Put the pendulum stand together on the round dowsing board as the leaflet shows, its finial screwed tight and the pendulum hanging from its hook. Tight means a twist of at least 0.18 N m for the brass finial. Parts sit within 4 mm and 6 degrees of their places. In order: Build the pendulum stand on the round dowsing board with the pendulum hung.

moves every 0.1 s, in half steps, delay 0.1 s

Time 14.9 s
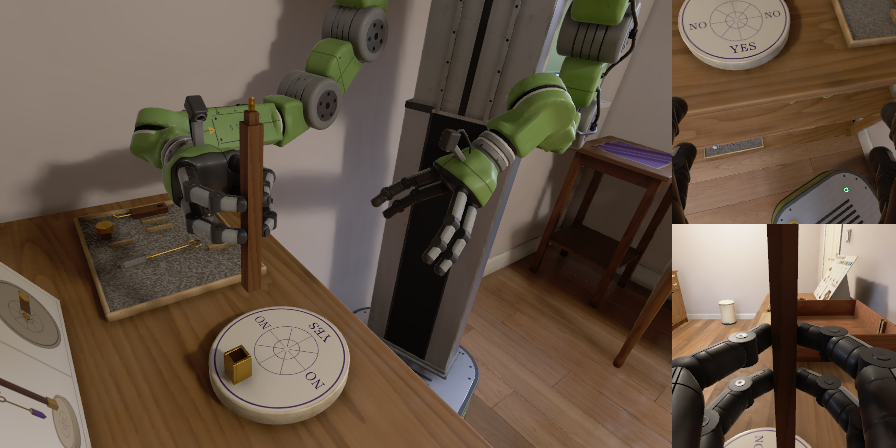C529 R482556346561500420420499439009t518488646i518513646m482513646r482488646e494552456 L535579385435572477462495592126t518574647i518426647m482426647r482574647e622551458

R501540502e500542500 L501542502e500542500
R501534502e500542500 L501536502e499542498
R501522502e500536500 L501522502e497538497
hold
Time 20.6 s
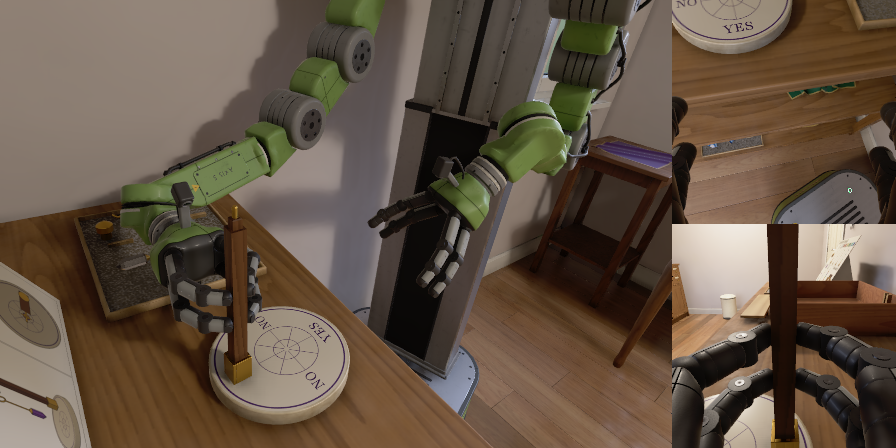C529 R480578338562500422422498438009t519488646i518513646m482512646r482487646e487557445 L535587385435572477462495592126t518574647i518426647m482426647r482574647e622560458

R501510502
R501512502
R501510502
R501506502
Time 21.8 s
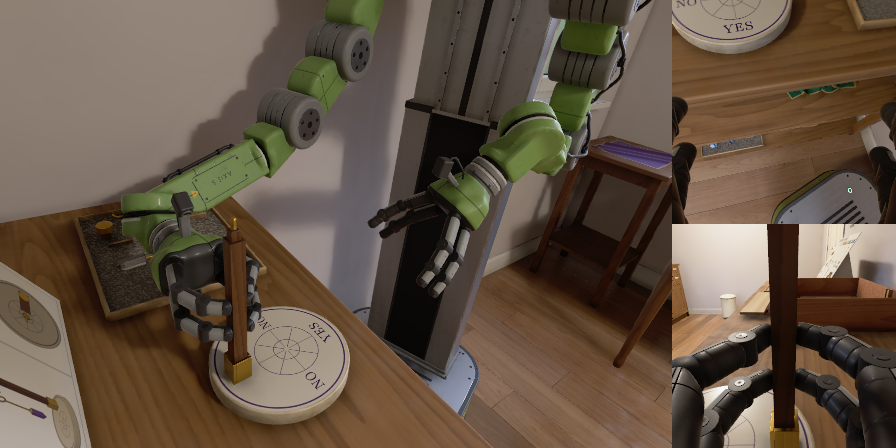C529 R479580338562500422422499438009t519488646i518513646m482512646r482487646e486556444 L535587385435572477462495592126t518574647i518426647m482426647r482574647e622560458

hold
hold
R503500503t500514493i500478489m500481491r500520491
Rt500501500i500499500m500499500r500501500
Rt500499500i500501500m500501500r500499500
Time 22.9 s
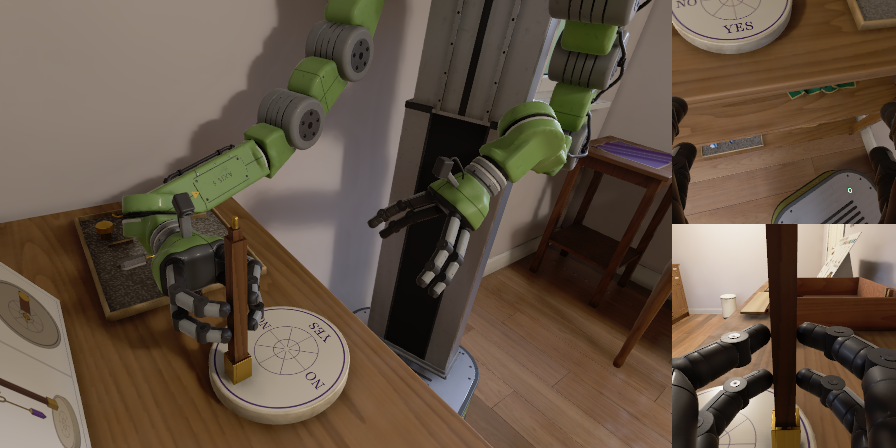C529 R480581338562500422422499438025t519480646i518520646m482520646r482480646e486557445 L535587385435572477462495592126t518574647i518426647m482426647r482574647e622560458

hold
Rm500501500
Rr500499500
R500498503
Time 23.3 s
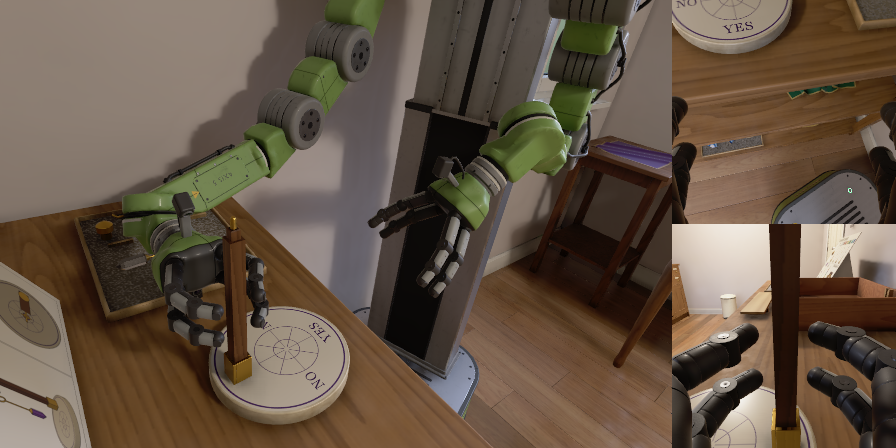C529 R480580338562500422422499438033t519475647i518525647m482525647r482476646e486557445 L535587385435572477462495592126t518574647i518426647m482426647r482574647e622560458

R496498508
R489498517
R481498527
R476498533
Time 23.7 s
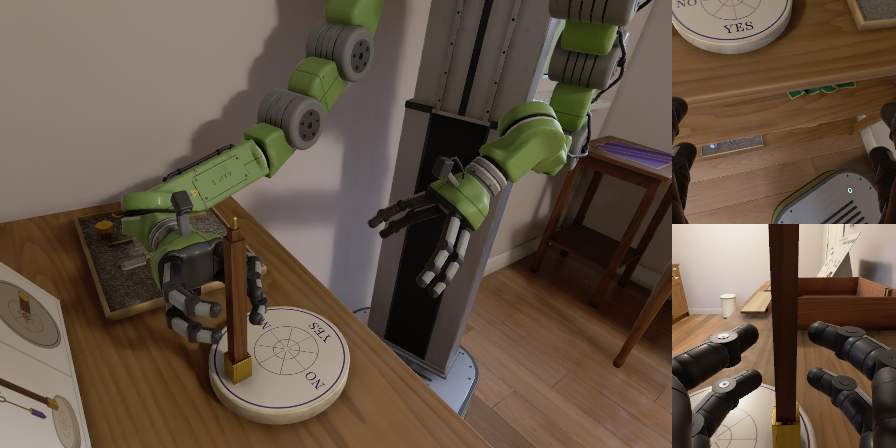C529 R478580340562500422422499438033t519475647i518525647m482525647r482475646e486557447 L535587385435572477462495592126t518574647i518426647m482426647r482574647e622560458

R473498536
R477498532
R484498521
R493500511
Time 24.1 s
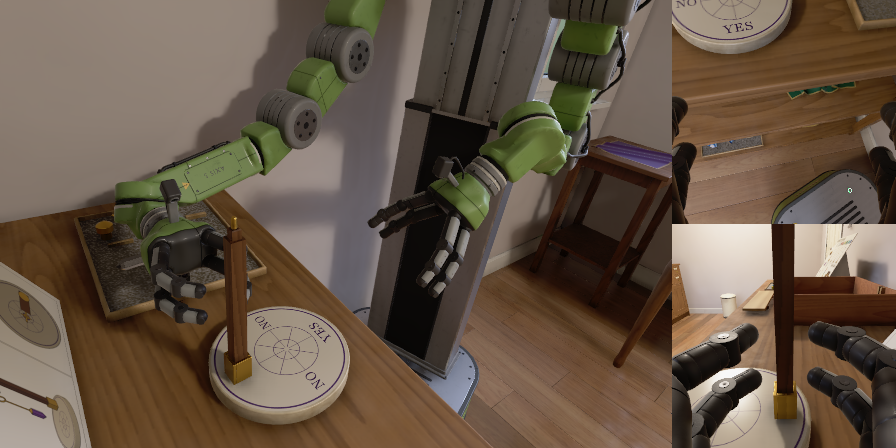C529 R473580347562500422422499438033t519475647i518525647m482525647r482475646e484558450 L535587385435572477462495592126t518574647i518426647m482426647r482574647e622560458

hold
R501498502
hold
hold
R501496502 L501496502
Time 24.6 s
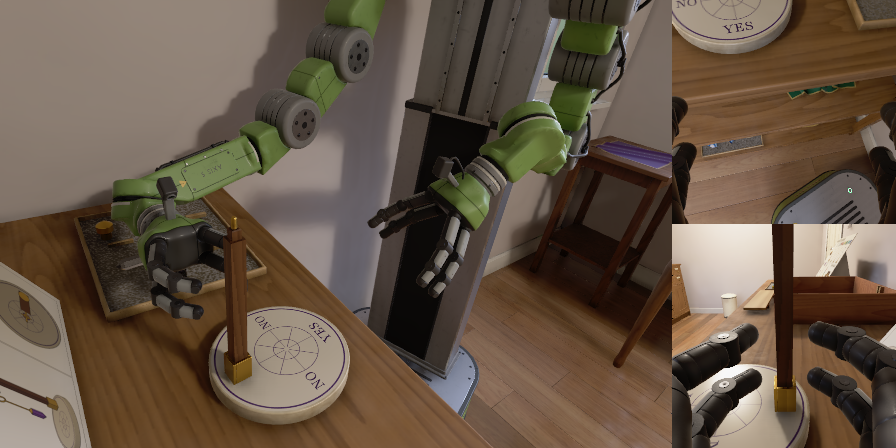C529 R472580348562500422422499438033t519475647i518525647m482525647r482475646e484558450 L535587385435572477462495592126t518574647i518426647m482426647r482574647e622560458

R501486502e497486497 L501486502e500488500
R501472502e497470497 L501472502e500472500
R501458502e499458498 L501460502e500460500
R503448503e500456500 L501450502e499456498
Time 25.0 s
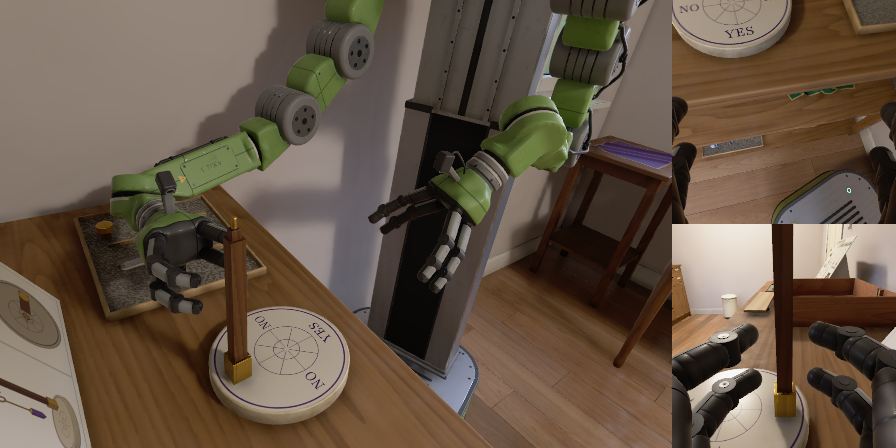C529 R472576348562500422422499438033t519475647i518525647m482525647r482475646e484553450 L535583385435572477462495592126t518574647i518426647m482426647r482574647e622555458

R501442502e501456502 L501444502e497454497
R501450502e499456498 L501450502e499456498
R501454502e499456498 L501454502e499458498
R501454502e499456498 L501456502e500458500
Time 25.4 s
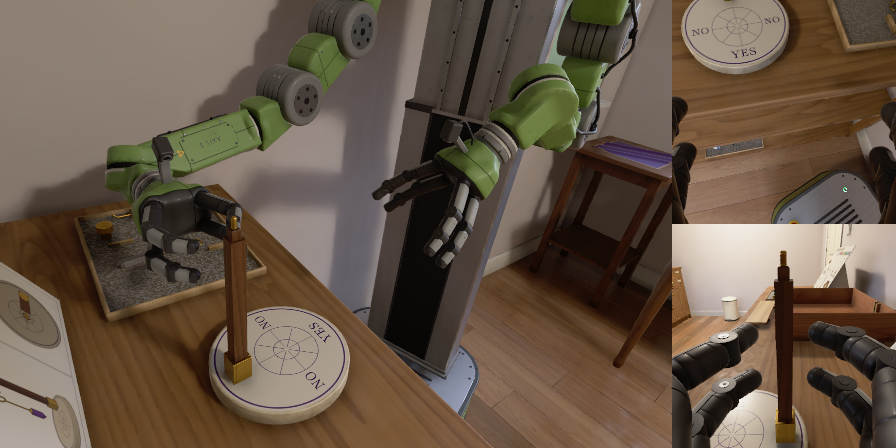C529 R472565348562500422422499438033t519475647i518525647m482525647r482475646e484544450 L535572385435572477462495592126t518574647i518426647m482426647r482574647e622546457

R501456502e499456498 L501458502e500456500
R501456502e497456497 L501456502e500456500
R501456502e497456497 L501456502e500458500
R501456502e499456498 L501456502e500458500
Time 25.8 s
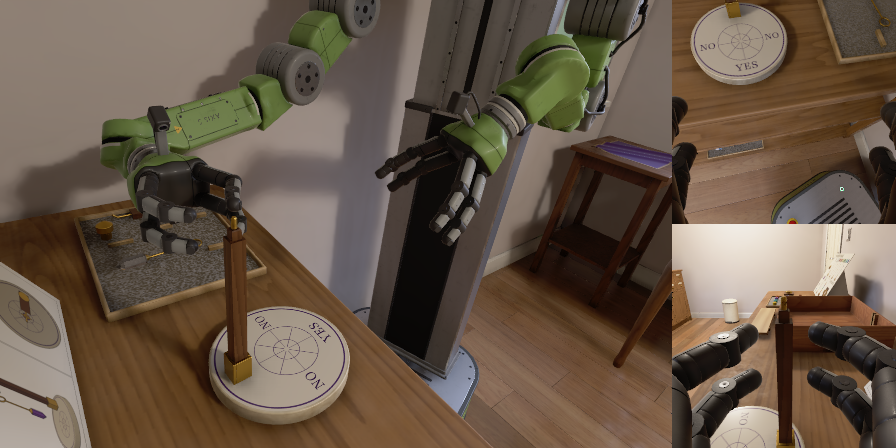C529 R472556348562500422422499438033t519475647i518525647m482525647r482475646e484534450 L535563385435572477462495592126t518574647i518426647m482426647r482574647e622536458

R501456502e499456498 L501456502e499456498
R501460502e497456497 L501460502e500456500
R501470502e496458495 L501470502e501458502
R503486503e497476497
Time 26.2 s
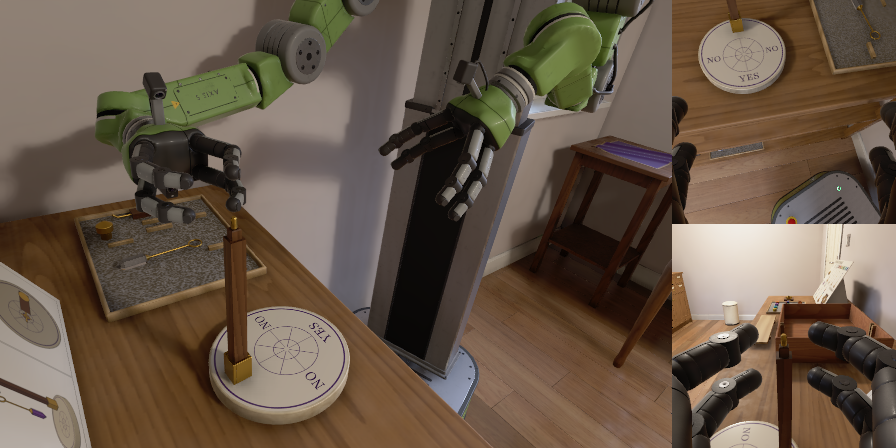C529 R472547348562500422422499438033t519475647i518525647m482525647r482475646e484525450 L535554385435572477462495592126t518574647i518426647m482426647r482574647e622527458

hold
hold
hold
hold
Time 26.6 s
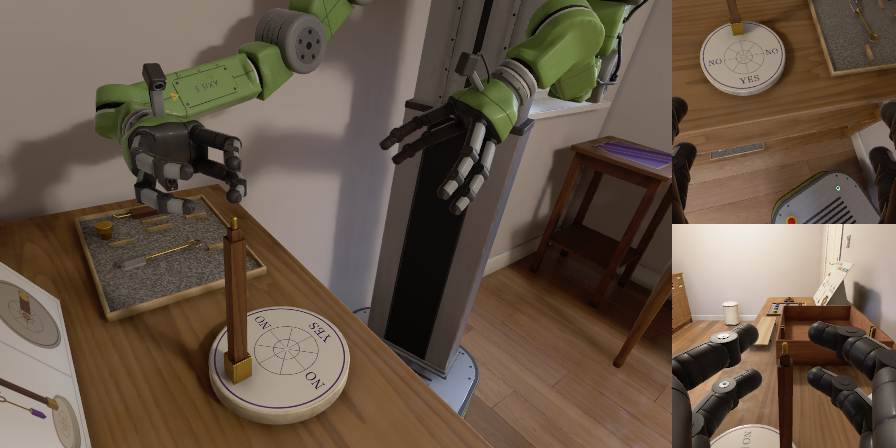C529 R472547348562500422422499438033t519475647i518525647m482525647r482475646e484524450 L535553385435572477462495592126t518574647i518426647m482426647r482574647e622526458

R501498504
R500500506504502499500
R496502511510506499500
R493504516513510500500
R491508523520514499500
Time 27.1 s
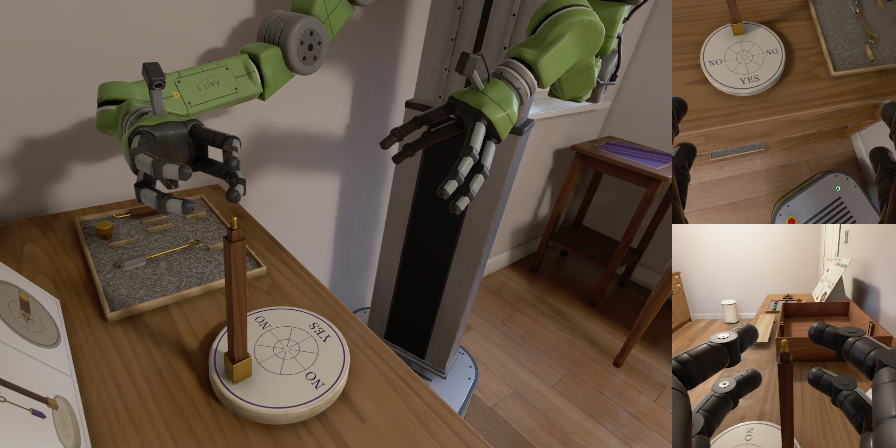C529 R471547349560503420420502440033t519475647i518525647m482525647r482475646e486526453 L535553385435572477462495592126t518574647i518426647m482426647r482574647e622526458

R487512532527518498500
R483518538533522496500
R478526545537526495500
R474532553542528494500
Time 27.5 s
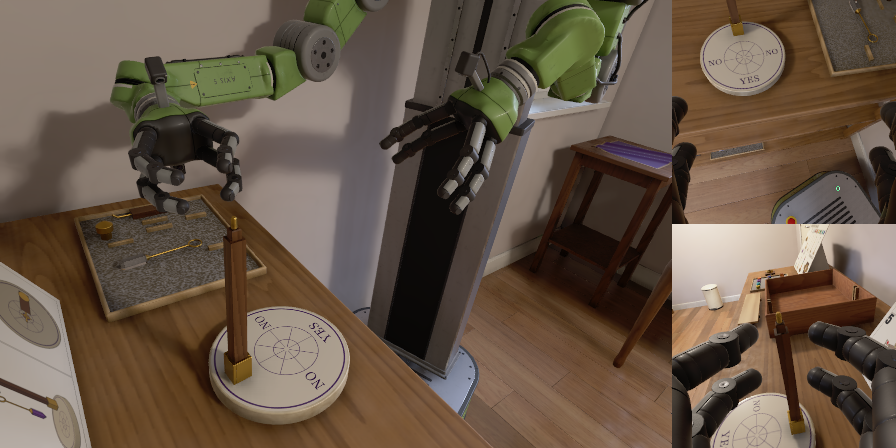C529 R467551356549520415413515454033t519475647i518525647m482525647r482475646e494530463 L535553385435572477462495592126t518574647i518426647m482426647r482574647e622526458

R471538559543528490500
R468542564542530488500
R461544569539530488500
R458542574535530489500
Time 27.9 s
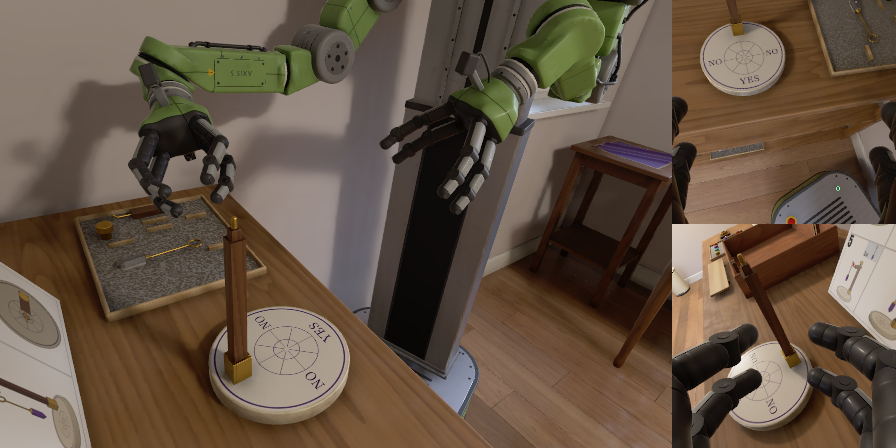C529 R460561369532543416407533481033t519475647i518525647m482525647r482475646e500531471 L535553385435572477462495592126t518574647i518426647m482426647r482574647e622526458

R458540577533530490500
R456538579532530491500
R455536580532528494500
R455534580534528497500
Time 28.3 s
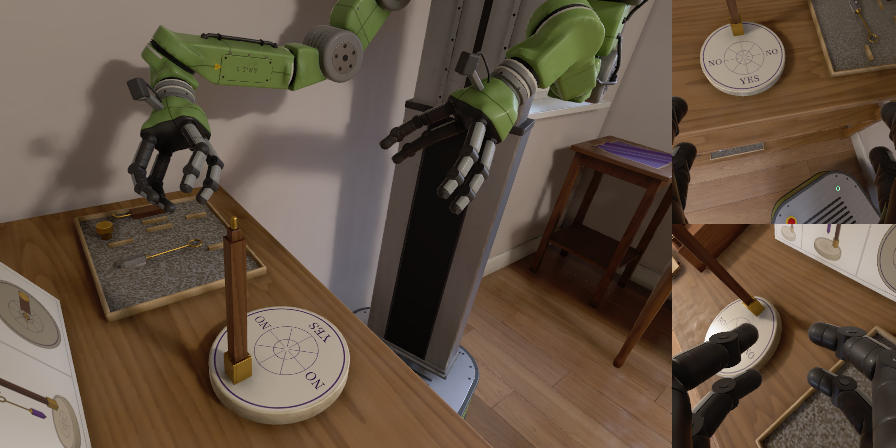C529 R450570386518561423409541511033t519475647i518525647m482525647r482475646e504531476 L535553385435572477462495592126t518574647i518426647m482426647r482574647e622526458

R455532583540528501500
R453530584542528504500
R453530581545528504500
R453530581549528503500
